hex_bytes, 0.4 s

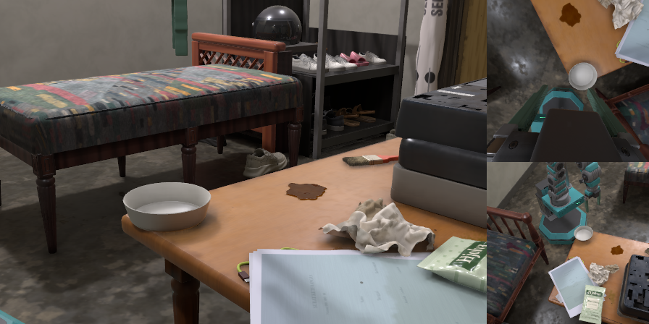R -97 97 897, 0 100 0, 16 0 -99, 80. Camera 355, 0 31 95, 100 -1 0

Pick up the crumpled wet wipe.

ABC9F79BD7FF83C8E3000
